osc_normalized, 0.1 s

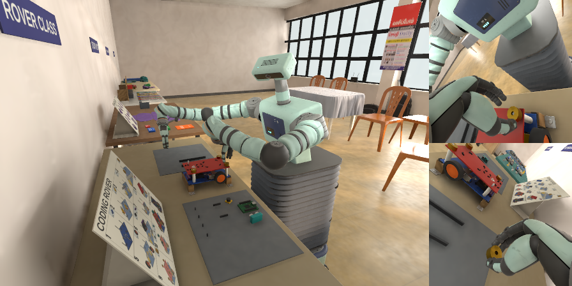R 657 -257 109, 1 -1 -100, 21 98 0, 17, tips 13 23 104, 21 53 105, 5 53 105. L 425 54 126, 0 0 -100, 75 66 0, 34, tips 13 -16 104, 20 -63 105, 5 -63 105. Base. Camera 793 930 560, -31 -88 -35, -94 34 -1

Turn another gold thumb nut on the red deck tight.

[-0.058, 0.171, 0.047, -0.004, 0.009, 0.182, 0.94, 0.000, 0.000, 0.000, 0.000, 0.000, 0.000, 0.000, 0.000, 0.000, 0.001, 0.002, 0.000, 0.000, 0.000, 0.000, 0.15, 0.000, 0.000, 0.000, 0.000, 0.000, 0.000, 0.000, 0.000, 0.000, 0.000, 0.000, 0.000]
